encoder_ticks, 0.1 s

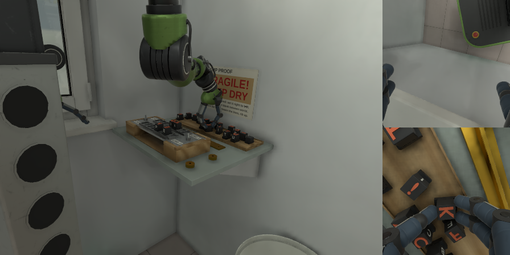R joints -10 4 86 -33 -71 -118, 524 -194 40, -3 3 -100, -69 73 4, 20, tips 0 -19 146, 12 18 147, -12 18 147. L joints -22 -49 126 0 -97 2, 154 193 52, 32 -11 -94, -88 32 -34, 126, tips 0 75 145, 12 -74 147, -12 -74 147. Torso joints 791. Base. Camera -312 -472 309, 87 37 -31, 41 -91 4
1933,2095,3027,1673,1245,709,20,0,-19,146,12,18,147,-12,18,147,1795,1492,3483,2053,942,2072,126,0,75,145,12,-74,147,-12,-74,147,791,0,0,2048

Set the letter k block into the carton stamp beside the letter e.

1934,2094,3044,1677,1233,700,5,0,-15,144,12,16,146,-12,15,146,1795,1492,3483,2053,942,2072,126,0,75,145,12,-74,147,-12,-74,147,791,0,0,2048
